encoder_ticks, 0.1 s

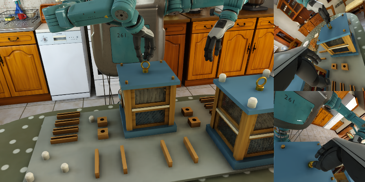R joints 99 15 -80 74 123 -86 -67, 456 5 302, -1 0 -100, -61 79 1, 12, tips 15 33 125, 21 60 126, 4 60 125. L joints 126 76 -113 116 106 -55 -14, 449 287 285, 0 0 -100, -64 77 0, 60, tips 15 -9 125, 21 -84 126, 4 -84 125. Torso joints 298. Base. Camera 1233 -149 591, -87 14 -48, 17 98 -3
3173,2215,1137,2886,3446,1073,1291,12,15,33,125,21,60,126,4,60,125,3479,2918,761,3370,3254,1421,1884,60,15,-9,125,21,-84,126,4,-84,125,298,0,0,2048

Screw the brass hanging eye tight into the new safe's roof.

3157,2116,1140,2740,3439,909,1043,12,16,34,124,21,60,125,4,60,125,3480,2919,762,3371,3255,1421,1885,61,15,-9,125,21,-85,126,4,-85,125,298,0,0,2048
